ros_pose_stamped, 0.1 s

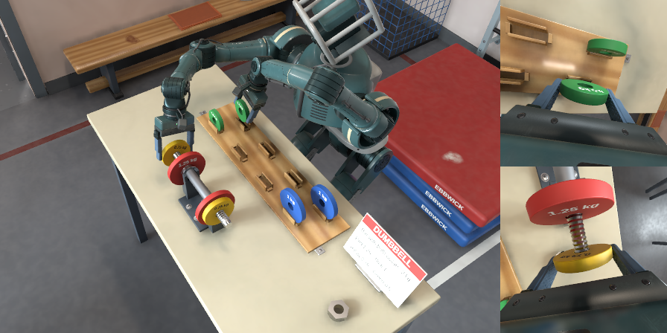R 596 -57 111, 24 25 -94, 97 1 25, 94. L 303 -123 87, 22 -22 -95, -5 -97 22, 78. Base. Camera 937 890 1199, -35 -54 -76, -84 54 0
right_pose: {position: {x: 0.5958, y: -0.0575, z: 0.1106}, orientation: {x: 0.681, y: 0.711, z: 0.176, w: 0.003}}
right_gripper: {position: 0.0943}
left_pose: {position: {x: 0.3034, y: -0.1227, z: 0.0872}, orientation: {x: 0.988, y: -0.012, z: 0.110, w: 0.112}}
left_gripper: {position: 0.0783}
base: {forward: 0.0000, left: 0.0000, turn_left: 0.000}

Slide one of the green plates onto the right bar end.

right_pose: {position: {x: 0.5949, y: -0.0336, z: 0.1125}, orientation: {x: 0.681, y: 0.710, z: 0.177, w: 0.004}}
right_gripper: {position: 0.0844}
left_pose: {position: {x: 0.3235, y: -0.0871, z: 0.1119}, orientation: {x: 0.984, y: -0.077, z: 0.123, w: 0.104}}
left_gripper: {position: 0.0684}
base: {forward: -0.0002, left: 0.0002, turn_left: 0.000}
